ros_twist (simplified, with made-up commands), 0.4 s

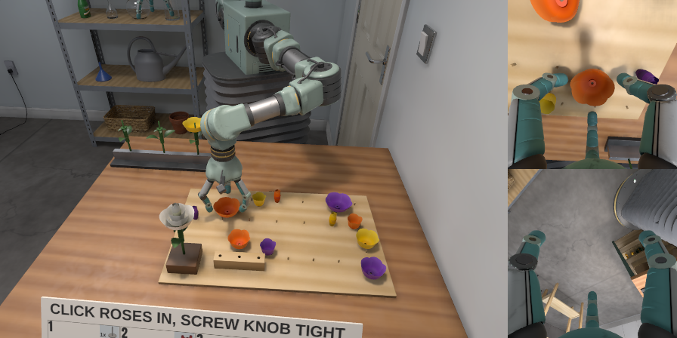R 348 -399 343, 0 0 -100, 0 100 0, 142, tips 0 -82 147, 71 41 147, -71 41 147. L 321 612 53, -1 0 -100, 98 17 -1, 82, tips 0 49 147, 42 -25 146, -43 -25 146. Base. Camera 492 1307 672, -28 -76 -58, -94 34 0

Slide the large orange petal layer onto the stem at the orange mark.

right_twist: {linear: {x: 0.000, y: 0.000, z: 0.000}, angular: {x: 0.00, y: 0.00, z: 0.00}}
right_gripper: {position: 0.142}
right_thumb: {thumb_x: 0.000, thumb_y: 0.000, thumb_z: 0.000}
right_index: {index_x: 0.000, index_y: 0.000, index_z: 0.000}
right_middle: {middle_x: 0.000, middle_y: 0.000, middle_z: 0.000}
left_twist: {linear: {x: -0.001, y: 0.001, z: -0.018}, angular: {x: 0.00, y: 0.00, z: 0.00}}
left_gripper: {position: 0.083}
left_thumb: {thumb_x: 0.000, thumb_y: 0.000, thumb_z: 0.000}
left_index: {index_x: 0.000, index_y: 0.000, index_z: 0.000}
left_middle: {middle_x: 0.000, middle_y: 0.000, middle_z: 0.000}
cmd_vel: {linear: {x: 0.000, y: 0.000}, angular: {z: 0.000}}
